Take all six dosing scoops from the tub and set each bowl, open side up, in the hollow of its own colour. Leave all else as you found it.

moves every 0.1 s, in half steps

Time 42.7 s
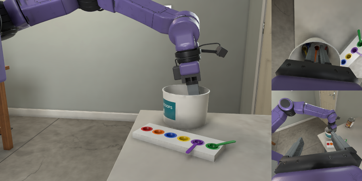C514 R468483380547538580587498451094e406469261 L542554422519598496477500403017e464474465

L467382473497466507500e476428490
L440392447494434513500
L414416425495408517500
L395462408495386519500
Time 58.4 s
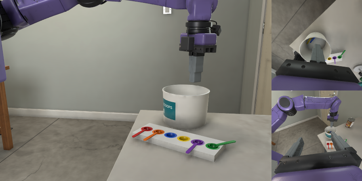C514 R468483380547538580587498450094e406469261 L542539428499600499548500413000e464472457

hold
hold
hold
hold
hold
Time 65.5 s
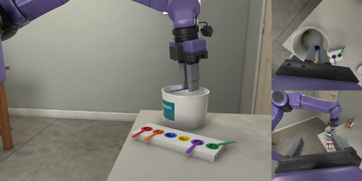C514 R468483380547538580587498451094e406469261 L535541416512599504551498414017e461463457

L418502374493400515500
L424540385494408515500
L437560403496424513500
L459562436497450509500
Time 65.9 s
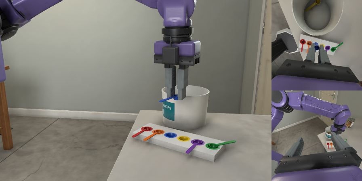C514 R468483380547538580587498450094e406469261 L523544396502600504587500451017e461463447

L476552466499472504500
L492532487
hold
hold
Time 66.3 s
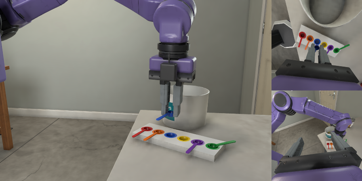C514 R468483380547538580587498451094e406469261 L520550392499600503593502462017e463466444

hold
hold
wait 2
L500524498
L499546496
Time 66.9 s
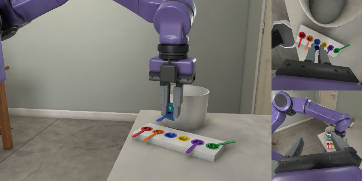C514 R468483380547538580587498451094e406469261 L520552392500600503593502462017e463467444

L499560496
L502554498
L502540500
L500528500
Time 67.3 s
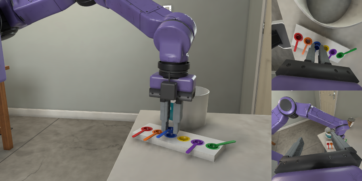C514 R468483380547538580587498450094e406469261 L520561391499600503593502462017e465472443

L500518500
L500512500
L500508500
L500504500500500500506
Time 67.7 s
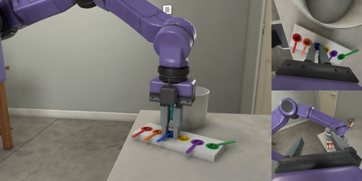C514 R468483380547538580587498451094e406469261 L520563391500600503593502462017e465473442

hold
hold
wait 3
L500486500
L501468504500504500497
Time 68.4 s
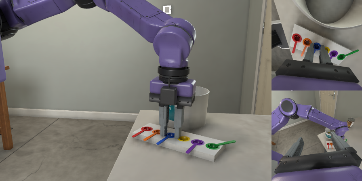C514 R468483380547538580587498451094e406469261 L520563391499600503593502462023e465473442

L507438517500518500500
L514414534498536502500
L526392558498562502497e479448542
L534384577496584503500
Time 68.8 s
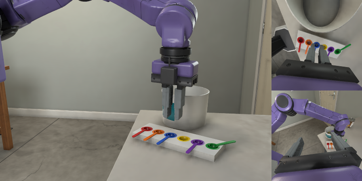C514 R468483380547538580587498451094e406469261 L522550395500600503585502447017e463467447

L541386598496604503497
L545400610496618503500
L548428616496626503497
L550460615496626503500
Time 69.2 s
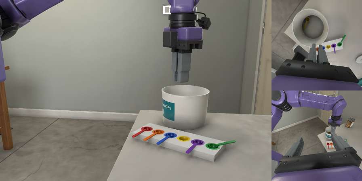C514 R468483380547538580587498451094e406469261 L529533413500600501537501407011e460462457

L547500606498616500497
L540530593498600500500
L528548570498576500497
L520546547498554500500
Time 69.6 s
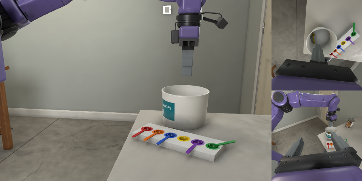C514 R468483380547538580587498451094e406469261 L536535429500600500478500402000e461466463

L510532525500530500500
L504516511
hold
hold
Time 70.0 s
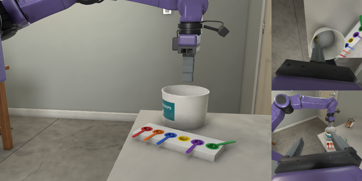C514 R468483380547538580587498450094e406469261 L537540432500600500465500406000e462469465

hold
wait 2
L500514500
L500532500
L500560500500498500500
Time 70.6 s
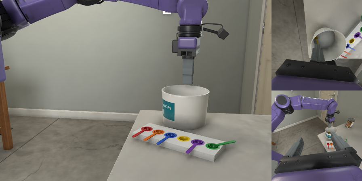C514 R468483380547538580587498451094e406469261 L537541432500600500466500406000e462470465

L500578498
L500586498
L498582498500498498500
L498568500
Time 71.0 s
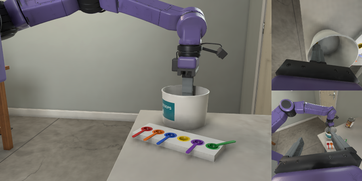C514 R468483380547538580587498450094e406469261 L537554432500600500467500406000e464476465

L498554500e506520497
L500538500
L500526500
L500516500
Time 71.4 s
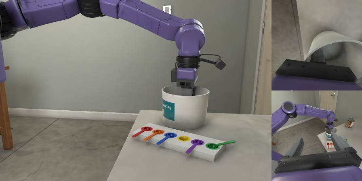C514 R468483380547538580587498450094e406470261 L537563432500600500467500406000e465479464

L500512500
L499506496
L496502490
L493502483
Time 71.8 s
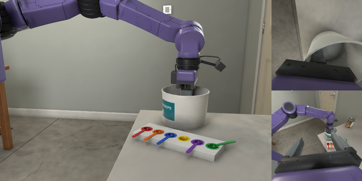C514 R468483380547538580587498451094e406469261 L537563431501600500467500406000e465480464

L492502479
L492502479
L495500483
L496494489
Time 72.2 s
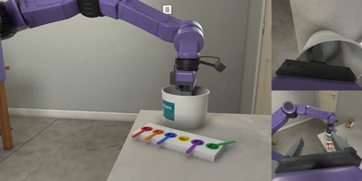C514 R468483380547538580587498451094e406470261 L536563428501600500467500406000e465479463

L497488494500498500500
L500486500502490500500
L501488504506480499527
L503494506510474498500
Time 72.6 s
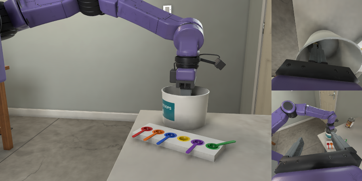C514 R468483380547538580587498451094e406470261 L536561428501600502473502404019e465478463

L503496506510472498500
L503498504508480497500
hold
hold
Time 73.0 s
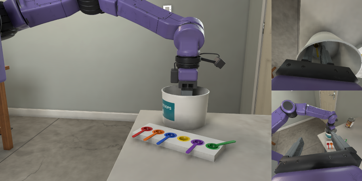C514 R468483380547538580587498451094e406470261 L536561428502600506484506401027e465477461

hold
hold
hold
hold
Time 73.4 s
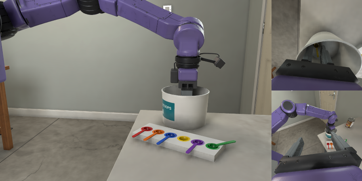C514 R468483380547538580587498451094e406470261 L536561428502600506484506401027e465477461

L498502502
L497508505
L497514505500498502500
L496518503
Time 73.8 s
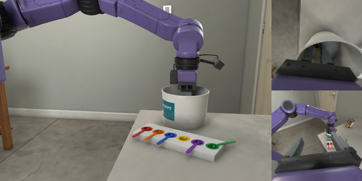C514 R468483380547538580587498451094e406470261 L536563429502600506484506401027e465477461

L498514502
L500510500
hold
hold
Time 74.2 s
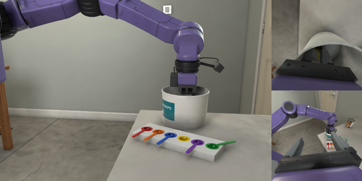C514 R468483380547538580587498451094e406470261 L536564429501600506485506401027e466478461

hold
L500500500500500500497
L500500500500500500496
L500500500500500500497
hold
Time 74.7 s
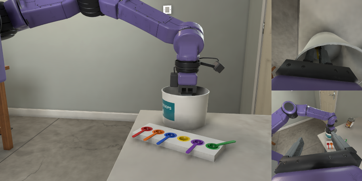C514 R468483380547538580587498451094e406470261 L536564429501600506485506401021e466479461

L500500500500500500497
hold
L498500500500500500497
hold
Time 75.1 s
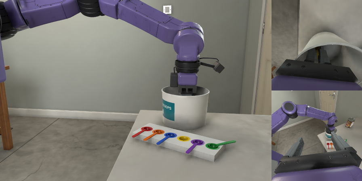C514 R468483380547538580587498451094e406470261 L536564429501600506485506401017e466479461

hold
hold
L500486500
L500468500
L500436500
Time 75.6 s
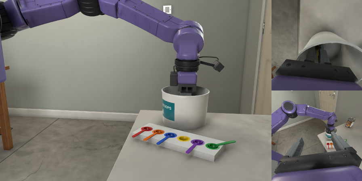C514 R468483380547538580587498451094e406470261 L536563429501600506485506401017e465478461

L500410498500498500500
L495390483498490502500
L489384459496478503500
L480394420493458505500
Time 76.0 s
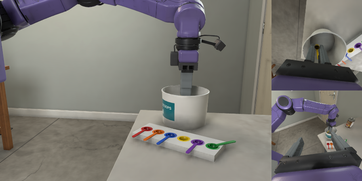C514 R468483380547538580587498451094e406470261 L535547427500600505489505401017e463470461

L474416385491440510500
L467462355492424512500
L463508344493418515500e513520409
L462552350493420515500
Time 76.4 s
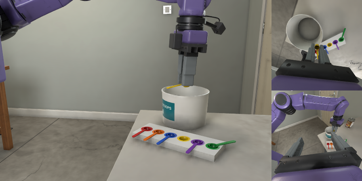C514 R468483380547538580587498450094e406469261 L530537406494600499527501404017e463468450

L468570370494430515500
L476572405496450511500
L486558442497468507500
L493536473
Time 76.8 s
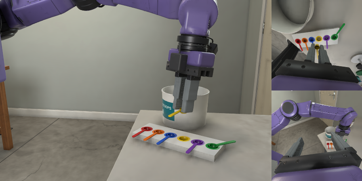C514 R468483380547538580587498450094e406469261 L525548387488599494557502418017e465476439

hold
hold
hold
hold
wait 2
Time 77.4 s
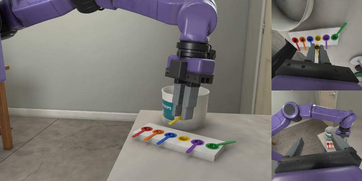C514 R468483380547538580587498451094e406469261 L525550386488599493559501420017e466477438

L502524502
L504546501498500498500
L506560501
L506554499
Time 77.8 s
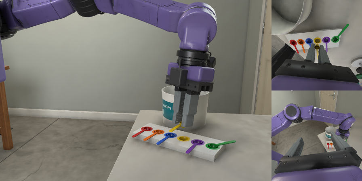C514 R468483380547538580587498450094e406469261 L526556386488599492559500419017e466480438

L504542499
L500530500
L500518500
L500512500
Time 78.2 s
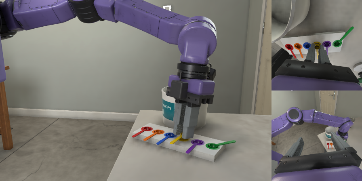C514 R468483380547538580587498450094e406469261 L526562386488599492559500420017e467484438

hold
L500504500500500500506
hold
hold
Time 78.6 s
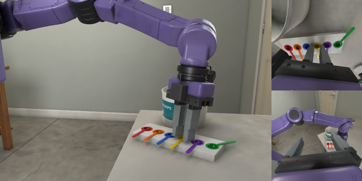C514 R468483380547538580587498451094e406469261 L526563386488599492559500420023e467484438

hold
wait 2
L500488500
L500476500
L496456503497504496500
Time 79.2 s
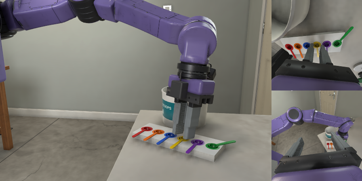C514 R468483380547538580587498451094e406469261 L526561386489599492559500420023e467484438

L491446508497510492527
L481446519491524481500
L469456530487540472500
L454474540482558456500e468420631
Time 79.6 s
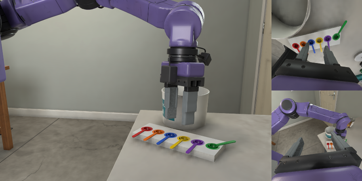C514 R468483380547538580587498451094e406469261 L523553389498599488546490412050e465474447

L443486548480572445500e454428644
L432496554484582432500
L426500555489588425500
L429506549496580428500
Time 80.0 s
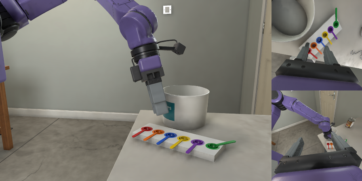C514 R468483380546538580587498451094e406470261 L513551399528592474495474403050e457462471

L436512541501570435500
L443520536504558442500
L449530533507552446500e471522570
L452538530507546448500e480564587
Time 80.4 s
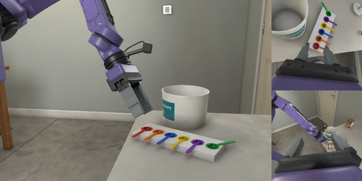C514 R468483380547538580587498451094e406470261 L505554404545582464459483410050e448459483

L462536525506538454500
L473530519506528462500
L484520511504516475500
L492512503504508485500
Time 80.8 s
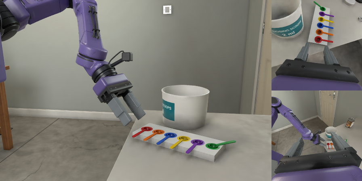C514 R468483380547538580587498451094e406469261 L499560408556571457441499420050e446470495

L498504500
L500500500
hold
hold
hold
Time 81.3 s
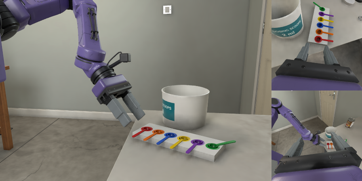C514 R468483380547538580587498451094e406469261 L499560408557570457440500420050e446472495

L504502497
L507506495
L512512490
L518516485
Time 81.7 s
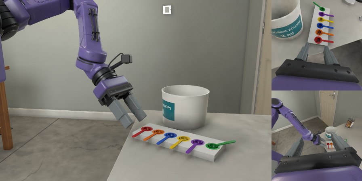C514 R468483380547538580587498450094e406469261 L500561407557570458440500420050e447472495

L521514482
L525510480
L529506477
L536504474
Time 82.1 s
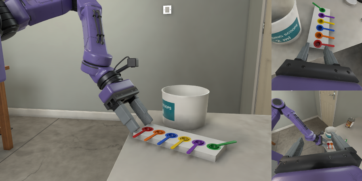C514 R468483380547538580587498450094e406469261 L504563404557570458440500420050e451473491

L545502468
L556502462
L564502457
L565502454
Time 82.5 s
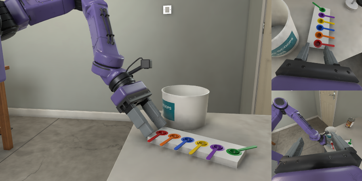C514 R468483380547538580587498450094e406469261 L513563397557570458440500420050e456473483

L566502456
L564500457500500500500
L556500460
L547500466
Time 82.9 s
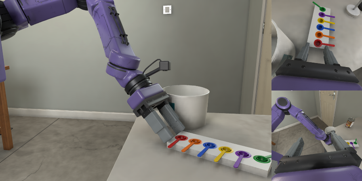C514 R468483380547538580587498450094e406469261 L523563390557571458440500420050e461473473

L536500476
L524500484
L513500492
hold
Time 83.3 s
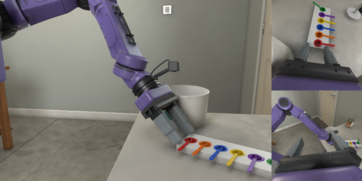C514 R468483380547538580587498450094e406469261 L527563387557571458440500420050e462473468

hold
L502500500
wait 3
L494496503
L487490508
